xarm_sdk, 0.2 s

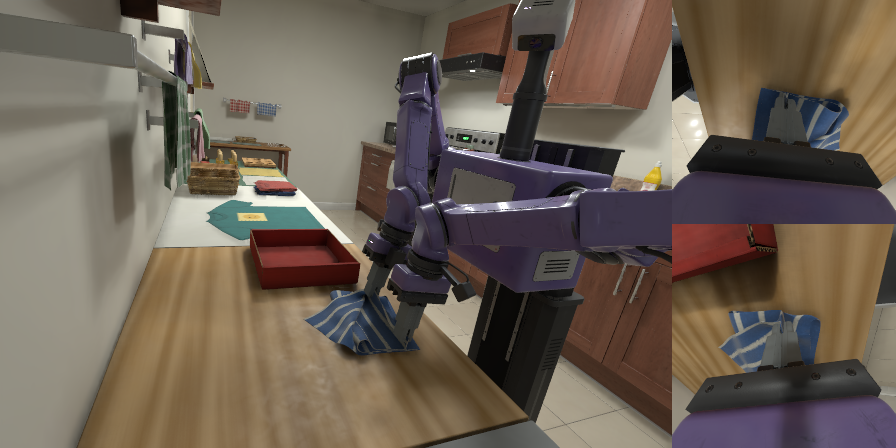R 355 -1 31, 25 0 -97, -97 1 -25, 3. L 363 157 32, 14 0 -99, 99 -1 14, 3. Base. Camera 690 623 393, -33 -90 -30, -94 31 11
right.set_servo_cartesian([355.1, -0.6, 30.8, -165.3, 0.0, -90.4])
right.set_gripper_position(27)
left.set_servo_cartesian([363.0, 157.0, 31.5, 172.0, 0.2, 89.5])
left.set_gripper_position(26)
base.move(0.0, 0.0, 0.0)

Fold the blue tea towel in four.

right.set_servo_cartesian([352.5, -0.2, 27.4, -165.0, -0.1, -90.4])
right.set_gripper_position(42)
left.set_servo_cartesian([361.5, 157.4, 29.0, 172.0, 0.2, 89.5])
left.set_gripper_position(46)
base.move(-0.1, 0.0, 0.0)
